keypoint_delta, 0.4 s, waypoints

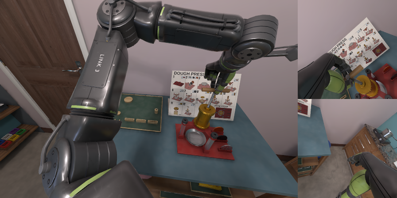R 497 322 -61, 0 100 0, 77 0 63, 96, tips 15 -12 123, 21 106 124, 4 106 125, -13 107 122, -28 104 102. L 256 237 363, 3 100 4, -23 5 -97, 10, tips 17 -34 124, 23 -60 125, 6 -58 124, -10 -43 56, -22 -42 51. Base. Head 51 38. Camera 574, 0 62 79, 100 0 0

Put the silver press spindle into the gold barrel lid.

R501500501500501499500501499 L497501504494500512516501471t500479492i499511496m499508496r501501500l500500500 B500500500
